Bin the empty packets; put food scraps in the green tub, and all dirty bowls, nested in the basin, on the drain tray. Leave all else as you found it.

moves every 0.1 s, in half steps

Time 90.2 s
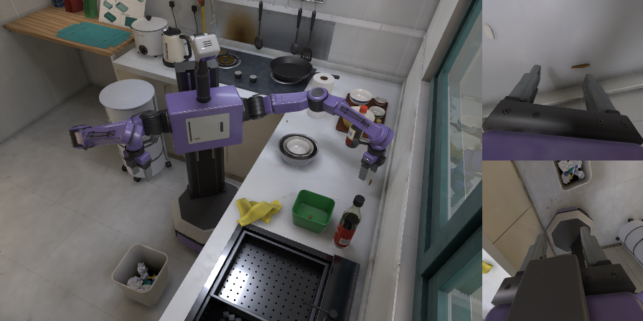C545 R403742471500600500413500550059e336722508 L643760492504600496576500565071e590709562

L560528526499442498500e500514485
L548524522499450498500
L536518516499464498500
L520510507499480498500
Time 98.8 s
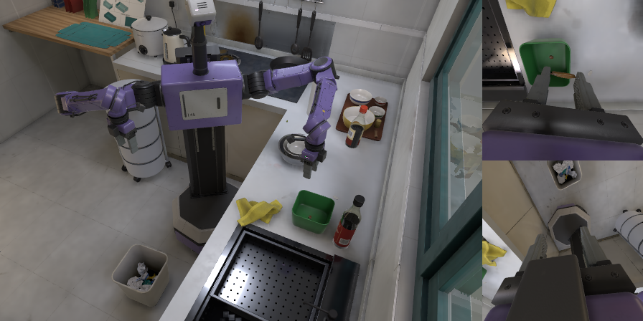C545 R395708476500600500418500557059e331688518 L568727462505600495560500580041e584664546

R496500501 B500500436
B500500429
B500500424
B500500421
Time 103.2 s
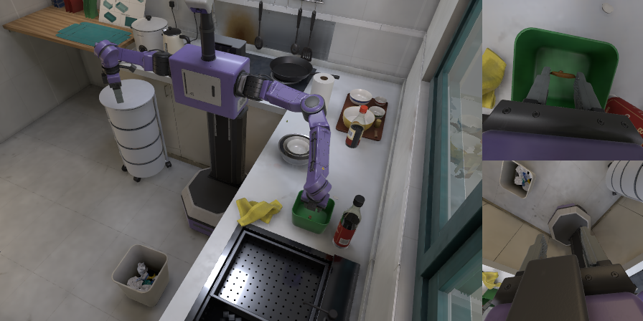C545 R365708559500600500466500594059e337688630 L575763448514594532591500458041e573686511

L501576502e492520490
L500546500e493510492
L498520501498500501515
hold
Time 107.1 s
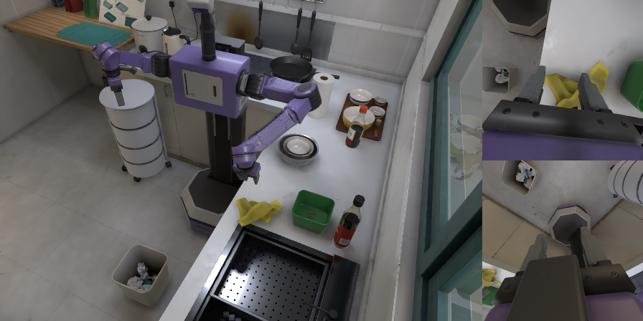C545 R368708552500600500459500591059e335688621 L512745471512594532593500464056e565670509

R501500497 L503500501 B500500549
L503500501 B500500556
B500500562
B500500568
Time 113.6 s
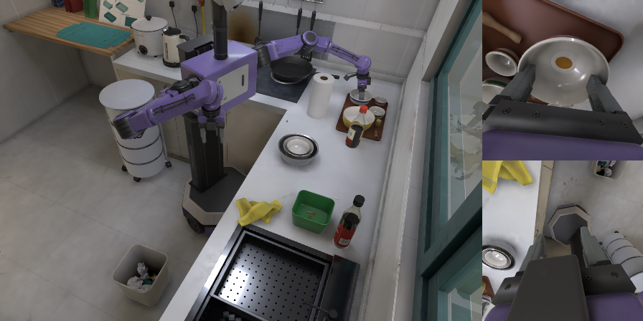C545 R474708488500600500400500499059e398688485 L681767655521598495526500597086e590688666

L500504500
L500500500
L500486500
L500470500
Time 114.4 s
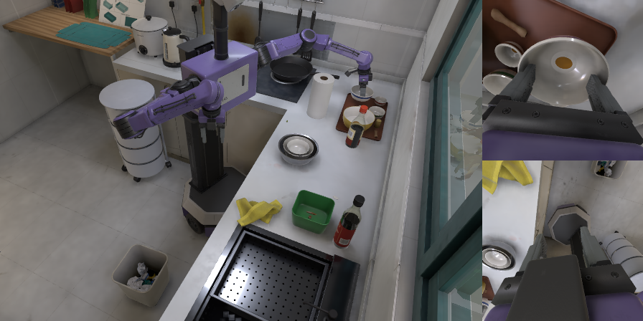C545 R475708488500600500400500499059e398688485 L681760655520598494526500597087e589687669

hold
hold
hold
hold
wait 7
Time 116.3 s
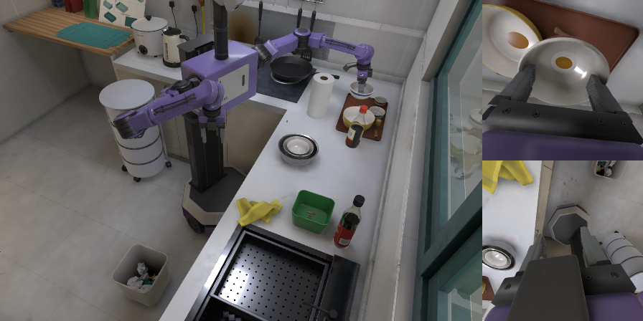C545 R475708488500600500400500499059e398688485 L668741631520598492538499592087e584688676

L423464399500508500500
L419474401498506501500
L416484402498506501500
L412494404499508503500
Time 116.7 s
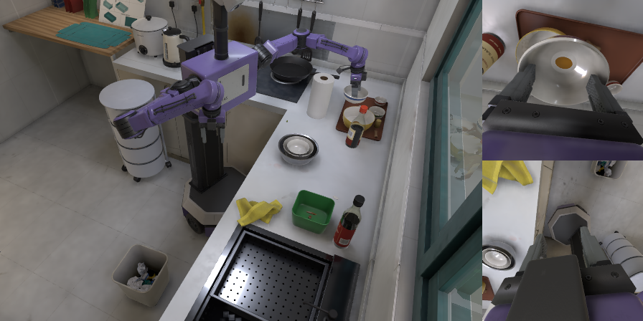C545 R475708488500600500400500499059e398688485 L653737613520598492542499591087e583689677

L408506405501510502500
L405514409501512502500e508486488
L402526412499514503500e509488486
L402534416498518501500e509480484
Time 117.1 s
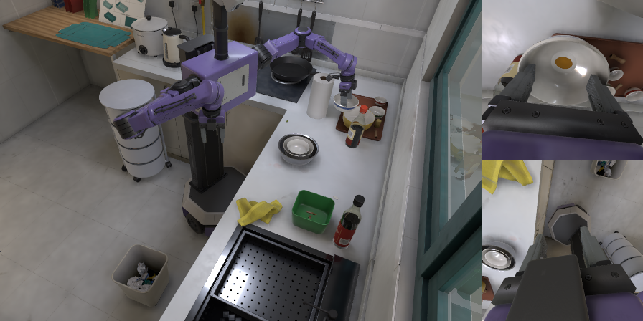C545 R475708488500600500400500499059e398688485 L636740597519598490549499587087e584686675

L402546423498520501500e510474481
L403552429498522501500e513474473
L400560434499522503500e516476470
L400564439499524503500e519476460
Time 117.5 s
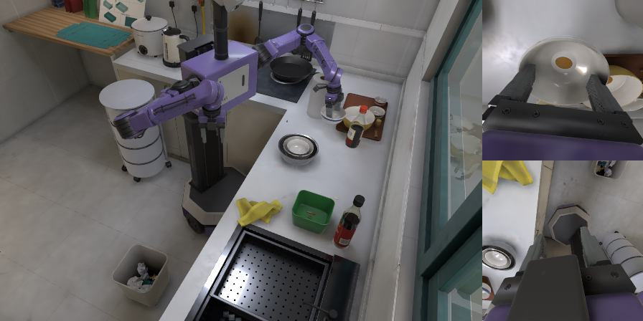C545 R475708488500600500400500499059e398688485 L619749584518598488560499580087e586681671

L401568447501524502500e520478458
L409568455501524502500
L432568469499516503500
L459566484499510503500
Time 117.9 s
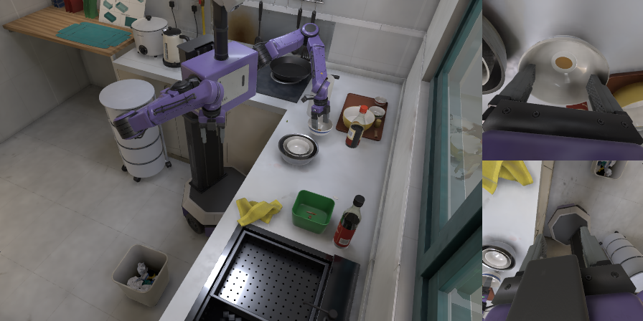C545 R475708488500600500400500499059e398688485 L604762576516598486570499572087e590677663

L483556496
L494542500
L498524501
hold
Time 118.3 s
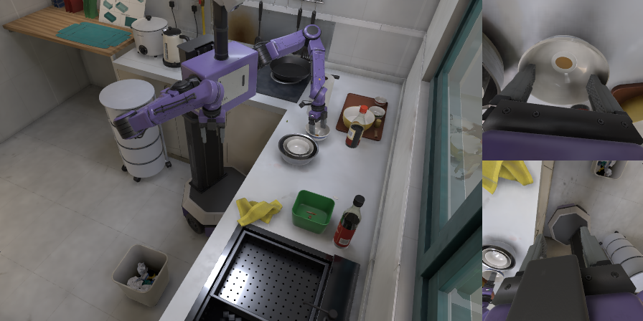C545 R475708488500600500400500499059e398688485 L603768576515598485570500571087e592677659

L500504500500500500490
L500504500500500500490
L500504500500500500490
L500502500500500500492
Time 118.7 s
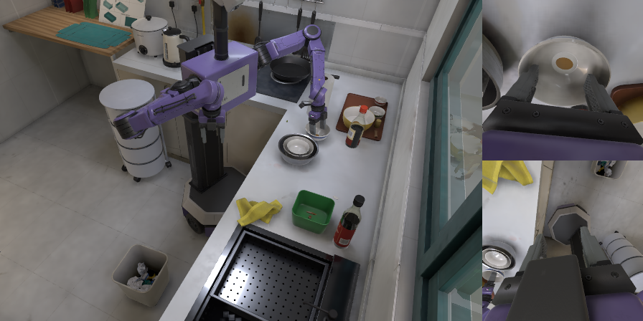C545 R475708488500600500400500499059e398688485 L603769576515598485570500571077e592677659

hold
L498498501
hold
hold
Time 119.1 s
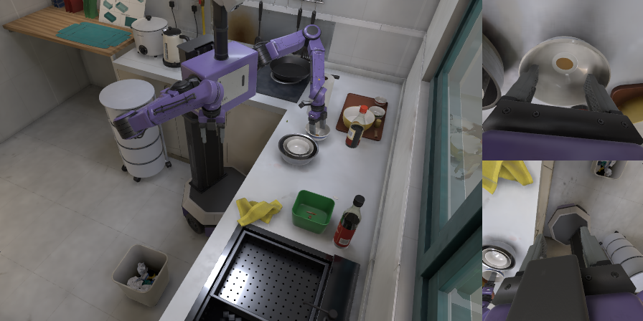C545 R475708488500600500400500499059e398688485 L603769576515598485570500571069e592677659

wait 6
L503500501
hold
hold
hold
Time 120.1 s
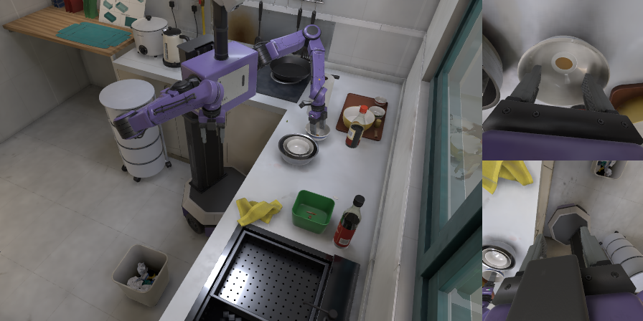C545 R475708488500600500400500499059e398688485 L603769576515598485570500571069e592677659

L497476503
L496450506
L503428512503500501500
L518422519507500501500e485498532
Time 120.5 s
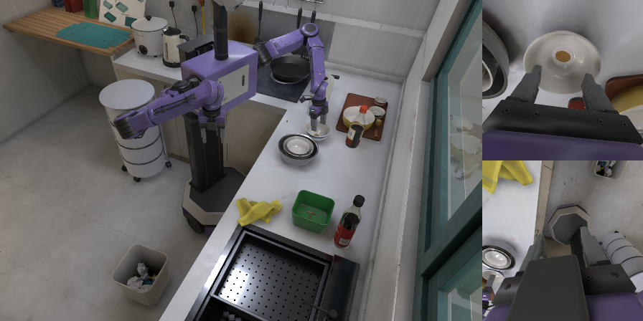C545 R475708488500600500400500499059e398688485 L603761577515598485570500571069e590677663

L557426529514498503500e490496519
L593436538519498505500e496486501
L618446547521498504500e500478489
L625452553519498503492e502480484
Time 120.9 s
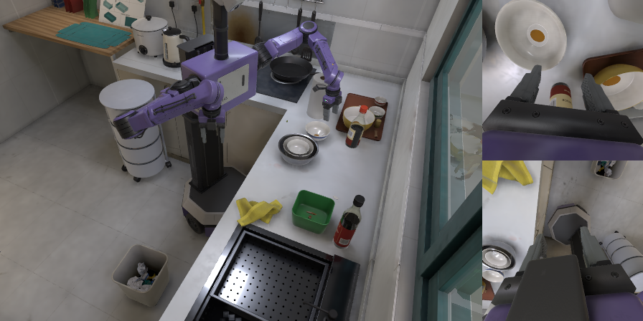C545 R475708488500600500400500499059e398688485 L620748584512599497570494571066e589675665

L624456558515498500500e502488488
L625460564509500501491e502498495
L623466569501500497500e499508507
L622472574491500495490e497520519
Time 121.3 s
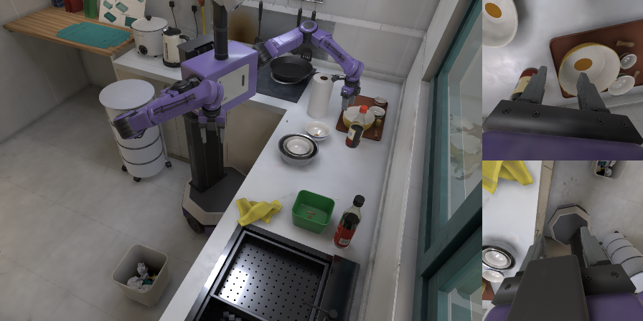C545 R475708488500600500400500499059e398688485 L642741596512599500570491571042e589674664

L621480576483500490500e494534528
L620486579476500488490
L617498582468498485500
L614506586465496482495
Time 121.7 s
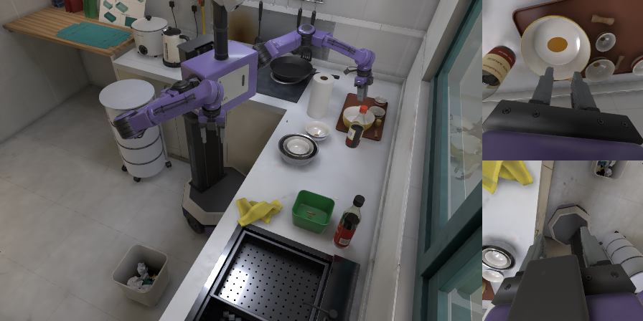C545 R475708488500600500400500499059e398688485 L661738608517598487569497572032e587681669

L609520590464494480500
L604532594467490477500
L596550595473486476500
L585566595480484476500
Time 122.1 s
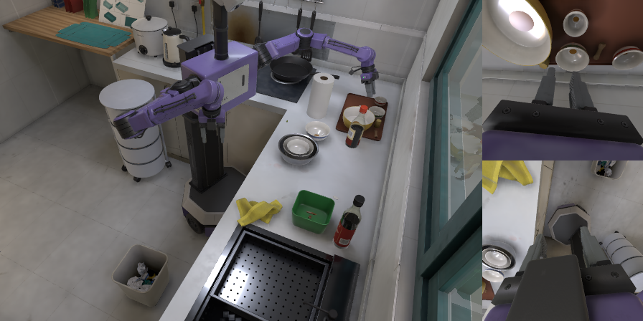C545 R475708488500600500400500499059e398688485 L682745627532589467565505576027e586687673

L571582590488482477500
L557590583494482479500
L539582566498484484500
L526564550500488489500
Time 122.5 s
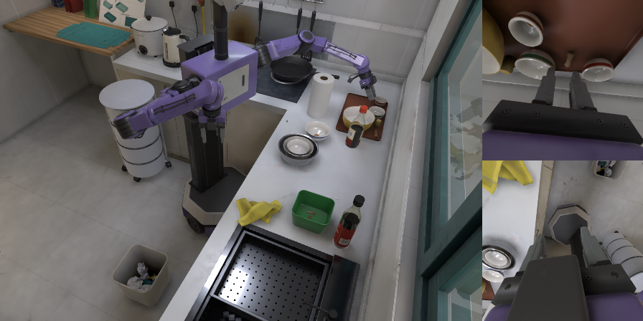C545 R475708488500600500400500499059e398688485 L692760641545583467557502582027e587690672

L513536527501494493500
L504516511
L501504502
hold
hold
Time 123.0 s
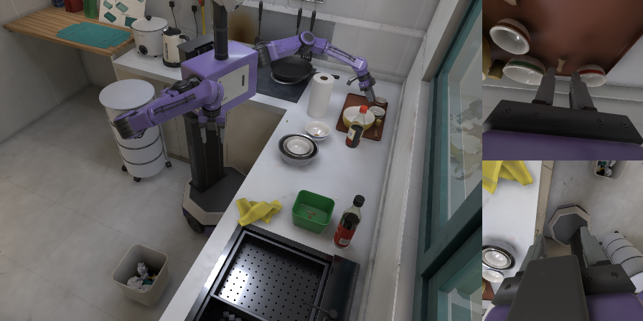C545 R475708488500600500400500499059e398688485 L693763643547582468556500583027e588691671

L510516492
L519532484
L526542479
L526544479
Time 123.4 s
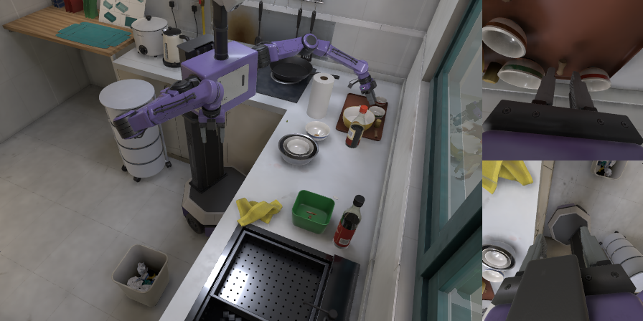C545 R475708488500600500400500499059e398688485 L695768641547582468556500583027e591692664

L523538482
L518532486
L510520492
L505510496499498498484
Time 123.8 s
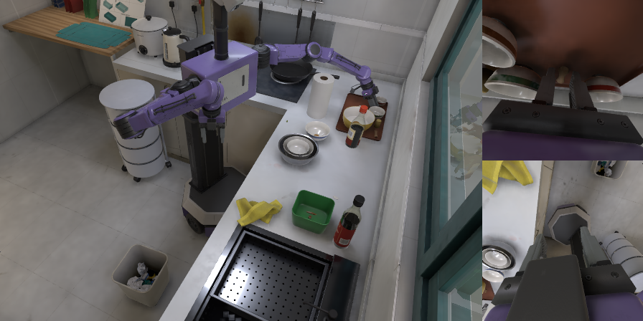C545 R475708488500600500400500499059e398688485 L699774638547582468556500583027e595698655

hold
L501498502500500500500
hold
L498496501500500500494
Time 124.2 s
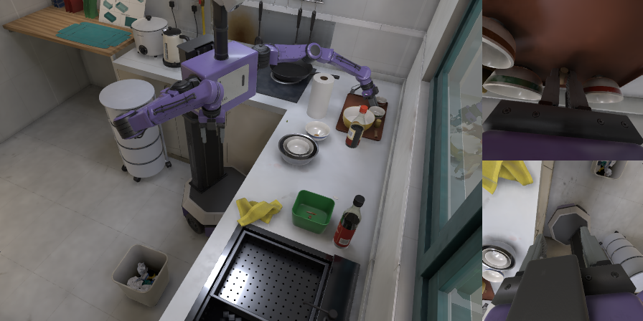C545 R475708488500600500400500499059e398688485 L699774638548582468556500583016e595698655

L488478507
L474456517
L461430526501498502500
L453418523501496504500e447472599
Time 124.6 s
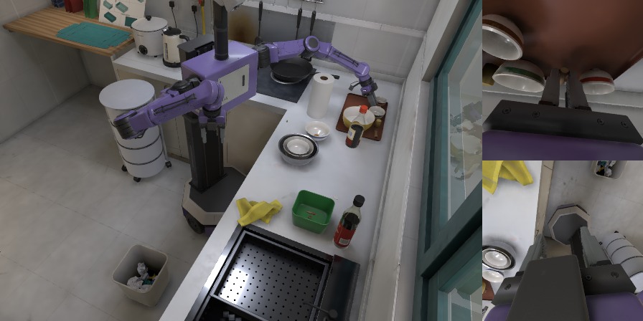C545 R475708488500600500400500499059e398688485 L696768641548582469555500583015e591692665

L455406507504486509500
L461394490505476513500
L466378479509466516500
L463366478509460518500
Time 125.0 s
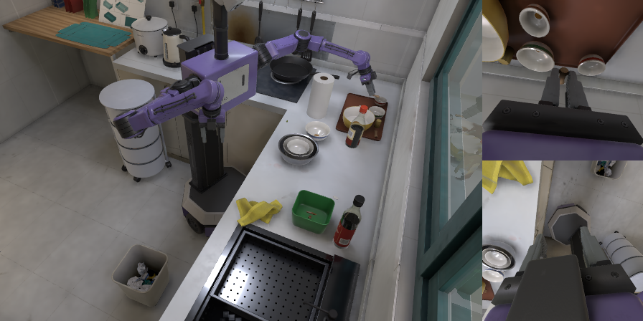C545 R475708488500600500400500499059e398688485 L688749640546586476545501590015e583692677

L460358480510456520500
L457354478508456520500
L456356477506458521500
L458360476504458522500
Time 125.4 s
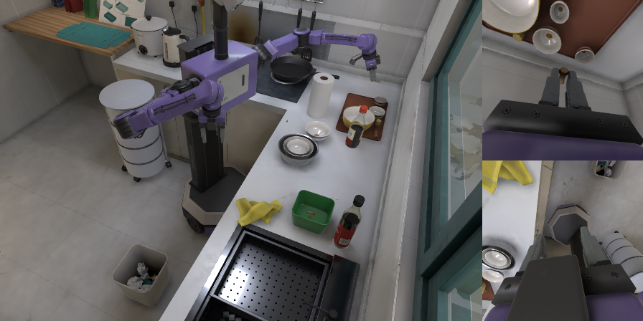C545 R475708488500600500400500499059e398688485 L682726636541591491522500598015e584685676

L463380478504464520500
L471406481502472516500
L482442488500482511500
L491472495
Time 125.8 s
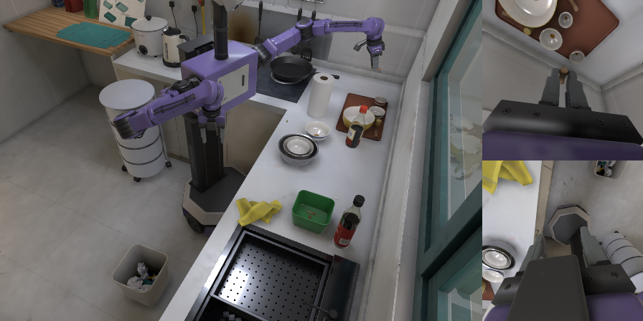C545 R475708488500600500400500499059e398688485 L675704632531595500500500600015e586673669

hold
hold
hold
hold
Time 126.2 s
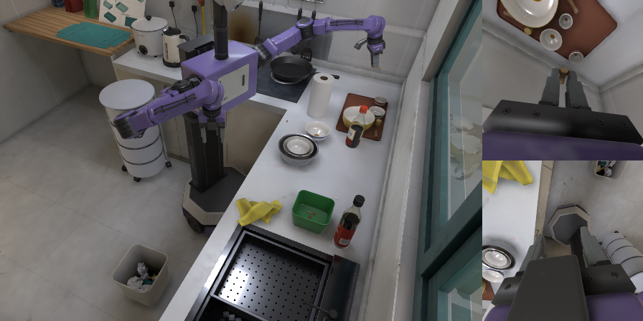C545 R475708488500600500400500499059e398688485 L675704632530595500499500600015e586672669

B500500497
B500500490
B500500480
L501500497 B500500470
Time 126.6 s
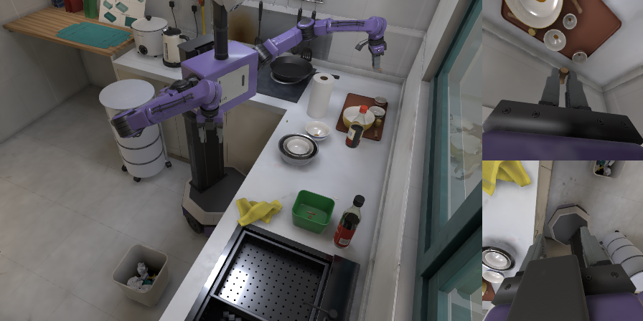C545 R472708488500600500400500502059e395688487 L676704627530595499501500600015e587672666

R497500499 B500500460
L498498494 B500500452
R497500499 B500500444
B500500438
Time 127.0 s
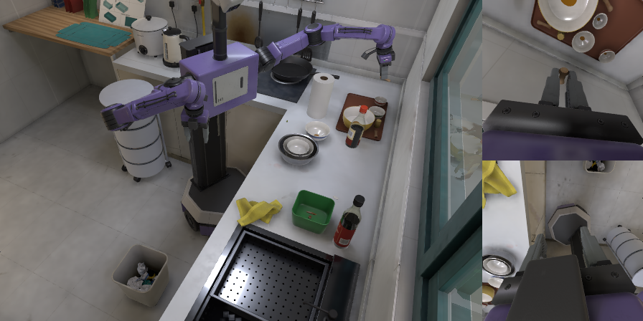C545 R457708489500600500401500515059e380688498 L677704599530595495515500599015e595672649

L499500498 B500500431
R498500501 B500500426
B500500421
B500500419
